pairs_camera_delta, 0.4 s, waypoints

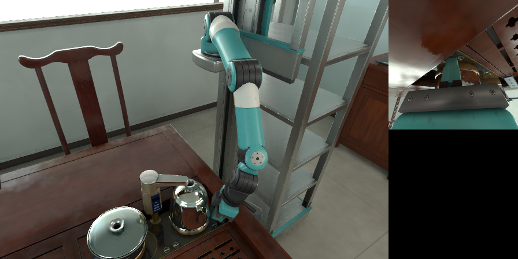R 80 289 844, -34 75 57, -13 57 -81, 0. Camera 714, 1 -82 -57

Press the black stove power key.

position x=-1 y=+4 z=+3 rotation rx=+0.0 ry=+0.2 rz=+0.0 grip=+1
